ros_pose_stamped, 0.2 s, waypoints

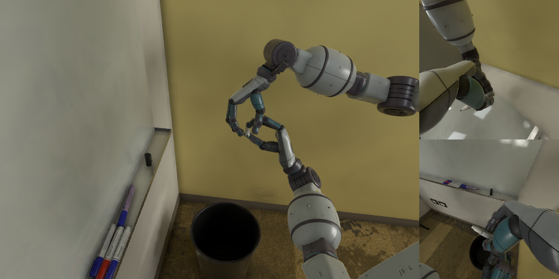R 729 265 818, -43 18 -89, 64 75 -16, 25, tips 21 35 153, 30 81 154, 6 81 155. L 750 230 779, 74 66 16, -17 42 -89, 12, tips 21 -48 153, 29 -79 154, 6 -81 154. Camera 180 822 1427, 61 -46 -64, -60 -80 0
right_pose: {position: {x: 0.7289, y: 0.2648, z: 0.8178}, orientation: {x: -0.351, y: -0.906, z: -0.006, w: 0.237}}
right_gripper: {position: 0.0252}
right_thumb: {thumb_x: 0.0214, thumb_y: 0.0351, thumb_z: 0.1528}
right_index: {index_x: 0.0302, index_y: 0.0805, index_z: 0.1545}
right_middle: {middle_x: 0.0057, middle_y: 0.0810, middle_z: 0.1548}
left_pose: {position: {x: 0.7499, y: 0.2303, z: 0.7789}, orientation: {x: -0.517, y: 0.388, z: -0.152, w: 0.748}}
left_gripper: {position: 0.0117}
left_thumb: {thumb_x: 0.0211, thumb_y: -0.0482, thumb_z: 0.1527}
left_index: {index_x: 0.0293, index_y: -0.0794, index_z: 0.1541}
left_middle: {middle_x: 0.0061, middle_y: -0.0812, middle_z: 0.1543}

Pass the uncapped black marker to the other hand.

right_pose: {position: {x: 0.7304, y: 0.2652, z: 0.8181}, orientation: {x: -0.351, y: -0.906, z: -0.006, w: 0.237}}
right_thumb: {thumb_x: 0.0215, thumb_y: 0.0348, thumb_z: 0.1528}
right_index: {index_x: 0.0302, index_y: 0.0804, index_z: 0.1545}
left_gripper: {position: 0.0000}
left_thumb: {thumb_x: 0.0226, thumb_y: -0.0583, thumb_z: 0.1496}
left_index: {index_x: 0.0291, index_y: -0.0720, index_z: 0.1519}
left_middle: {middle_x: 0.0055, middle_y: -0.0774, middle_z: 0.1530}
